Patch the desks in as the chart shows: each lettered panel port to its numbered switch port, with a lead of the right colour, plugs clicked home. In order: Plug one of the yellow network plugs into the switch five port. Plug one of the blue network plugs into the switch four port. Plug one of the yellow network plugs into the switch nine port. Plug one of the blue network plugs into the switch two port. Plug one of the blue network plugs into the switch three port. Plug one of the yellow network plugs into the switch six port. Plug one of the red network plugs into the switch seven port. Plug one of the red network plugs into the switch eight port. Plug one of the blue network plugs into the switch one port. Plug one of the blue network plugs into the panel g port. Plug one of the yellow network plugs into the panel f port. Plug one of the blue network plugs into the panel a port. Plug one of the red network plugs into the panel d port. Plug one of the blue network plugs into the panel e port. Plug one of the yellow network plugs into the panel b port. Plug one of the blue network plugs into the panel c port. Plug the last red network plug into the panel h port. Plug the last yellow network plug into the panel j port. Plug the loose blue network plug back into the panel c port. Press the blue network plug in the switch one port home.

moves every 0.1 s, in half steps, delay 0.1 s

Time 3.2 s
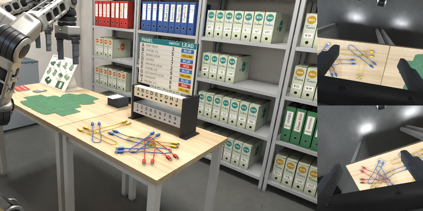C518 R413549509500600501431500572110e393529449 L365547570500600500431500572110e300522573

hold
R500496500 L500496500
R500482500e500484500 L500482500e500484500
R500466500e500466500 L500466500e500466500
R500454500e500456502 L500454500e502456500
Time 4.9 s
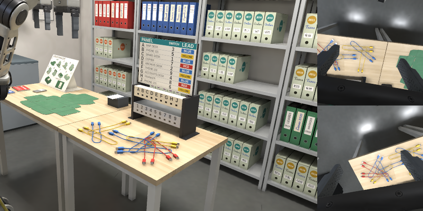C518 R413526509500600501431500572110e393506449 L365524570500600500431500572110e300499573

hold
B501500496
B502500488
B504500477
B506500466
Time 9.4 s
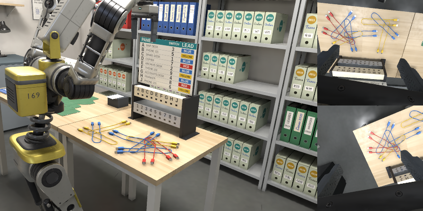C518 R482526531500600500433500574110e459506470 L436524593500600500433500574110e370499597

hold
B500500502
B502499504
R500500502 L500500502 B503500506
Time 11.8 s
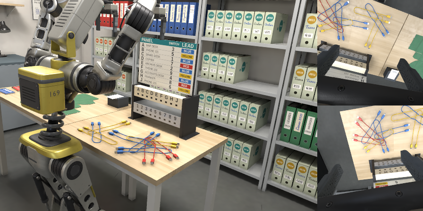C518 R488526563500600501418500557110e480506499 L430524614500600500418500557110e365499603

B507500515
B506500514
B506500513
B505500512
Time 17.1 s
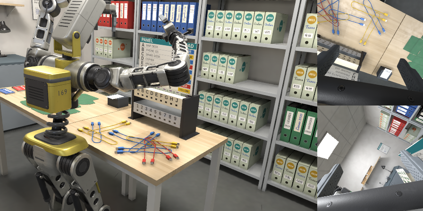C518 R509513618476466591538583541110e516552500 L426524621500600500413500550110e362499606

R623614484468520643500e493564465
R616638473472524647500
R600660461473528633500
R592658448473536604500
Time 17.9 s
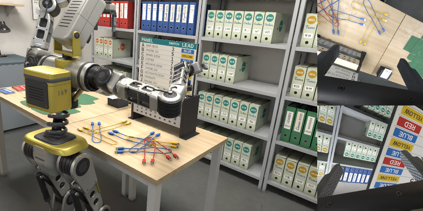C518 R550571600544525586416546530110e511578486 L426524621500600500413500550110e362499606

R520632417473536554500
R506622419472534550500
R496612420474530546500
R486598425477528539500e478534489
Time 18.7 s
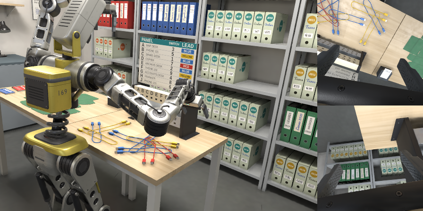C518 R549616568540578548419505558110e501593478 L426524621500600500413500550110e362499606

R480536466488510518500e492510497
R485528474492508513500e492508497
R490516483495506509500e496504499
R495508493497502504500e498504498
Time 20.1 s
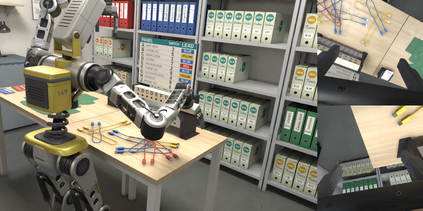C518 R545624561532587538423500564110e498596477 L429527622503600498412503547110e362500606

L538538501489488491500
L546544500486486488500
L550550498484482486500
L554554495480480486500e509520537
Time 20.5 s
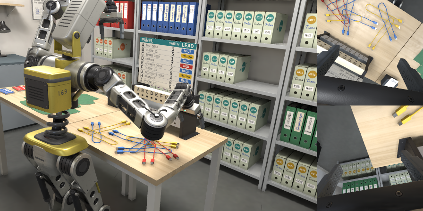C518 R545624561532587538423500564110e498596477 L437535622510599490409514538110e364502611

L559558490476476487500e511524541
L563564486474474485500e513526541
L564566480470470486500e511528541
L565566475466464486500e512532543
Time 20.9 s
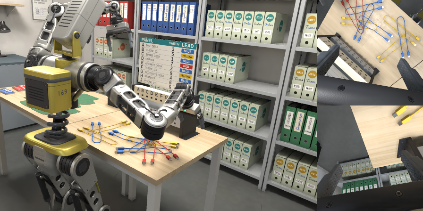C518 R545624561532587538423500564110e498596477 L450548619523594475406528518110e367506618

L565566474460460487500e512534545
L565566470456458489500e512538545
L562564466453456492500e512544547
L560564462447452495500e512548547
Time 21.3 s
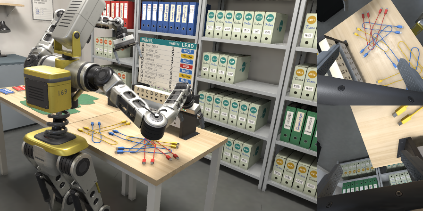C518 R545624561532587538423500564110e498596477 L464563613540582458408535480110e370514628

L556560463443448497500e510552545
L550558465440444502500e510556545
L544554468436442506500e508560543
L539552473435442508500e507564541
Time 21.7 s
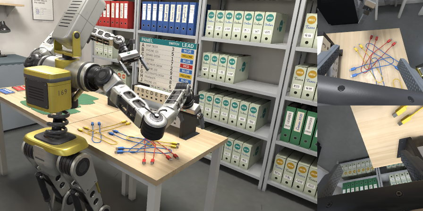C518 R545624561532587538423500564110e498596477 L475576606559561447426516435110e372524637

L533552478431440511500e505566538
L526550483427438515500e503570536
L519546490424436518500e500572532
L514540500420434520500
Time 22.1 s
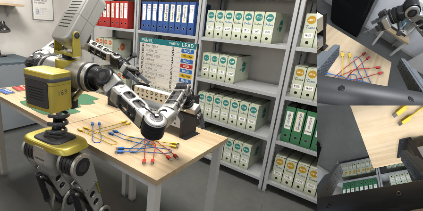C518 R545624561532587538423500564110e498596477 L482586601578541452462469413110e374538645

L509540511416430523500e497570525
L503534524413428525500
L496528535408424524500e490562517
L490530546404422524500e490560513
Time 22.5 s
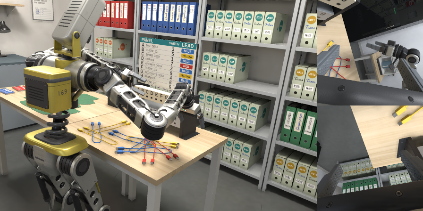C518 R545624561532587538423500564110e498596477 L483594604591532474512419443110e373553650

L482530551406424520500e489554509
L477530553410426518500e487548508
L469530554413426517500e485546506
L462532551417428515500e486538504
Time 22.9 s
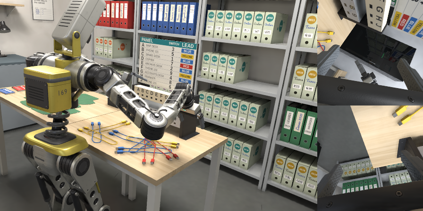C518 R545624561532587538423500564110e498596477 L479600615592538503536409522110e370564653

L458534548423430514500e490532501
L453534542431430511500e490530501
L448536537437432510500e488530502
L446534531441436510500e488526500
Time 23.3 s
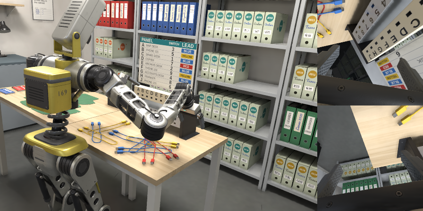C518 R545624561532587538423500564110e498596477 L469608625581554524516441579110e367572654

L443534525447438509500e488526500
L444532519453440508500e490524499
L443530515459444509500
L445526513465448509500
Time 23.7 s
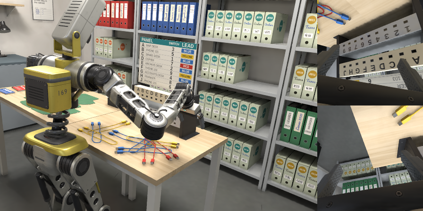C518 R545624561532587538423500564110e498596477 L457615630564570533478476594110e364578654

L449522509469454508500
L452518506475458507500
L456516504479462507500
L460514503483466506500
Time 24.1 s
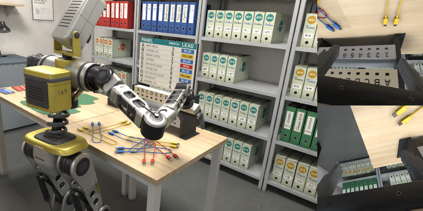C518 R545624561532587538423500564110e498596477 L446619631548580536448493585110e362582653

L466512502485472506500
L472508502489478505500
L478506501493482505500
L486504500494488503500
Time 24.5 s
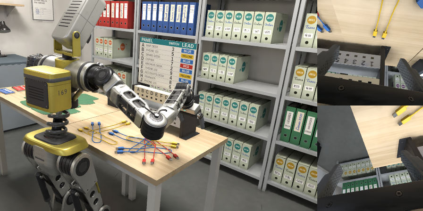C518 R545624561532587538423500564110e498596477 L439621632538586536432499573110e360584653

L494502499496494501500
L496502501
hold
hold
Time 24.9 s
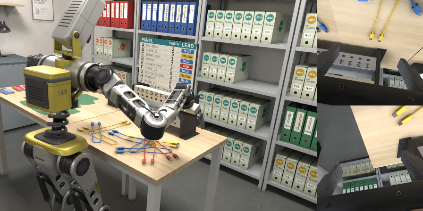C518 R545624561532587538423500564110e498596477 L438622632536587535429501570110e360585653

hold
L509514511502500500460
L519534524504500499460
L533558540504500498460
L543576551503500494460
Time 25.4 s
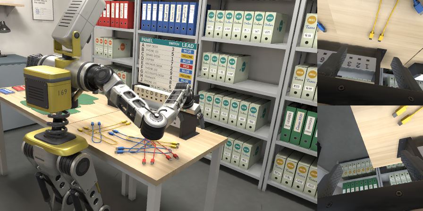C518 R545624561532587538423500564110e498596477 L440625634536586536429500571070e360586653

L548588558505500493470
L546590559507500493500e510536487
L539582550e513528488
L529568535503502496500e513526488
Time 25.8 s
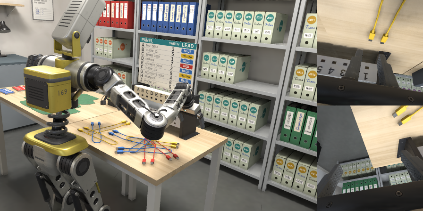C518 R545624561532587538423500564110e498596477 L449643646539583540429500570028e361594650

L519554522e509524489
L512544513e507520491
L507526507
hold
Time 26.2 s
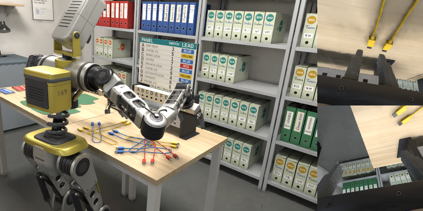C518 R545624561532587538423500564110e498596477 L454655651540582540429500571028e363599648

hold
hold
L507512505
L512524513
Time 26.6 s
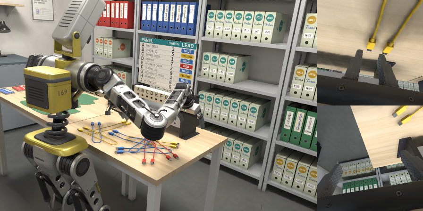C518 R545624561532587538423500564110e498596477 L454657652541582540429500571028e363600648

L514534514
L514534512
L509530509
L505520505
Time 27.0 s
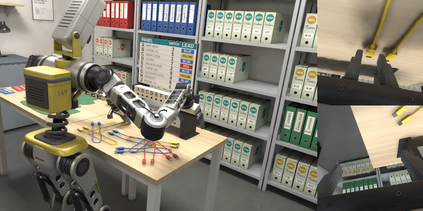C518 R545624561532587538423500564110e498596477 L457664655540582540429500571028e366602646

L502512502
L500504500500500500471
hold
hold
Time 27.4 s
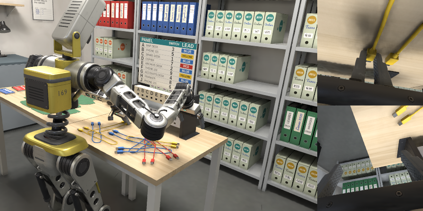C518 R545624561532587538423500564110e498596477 L458666655540582540429500571014e366604645

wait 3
L500496498
L495482495
L489462489e489480511
L483438490500498500500e484472516
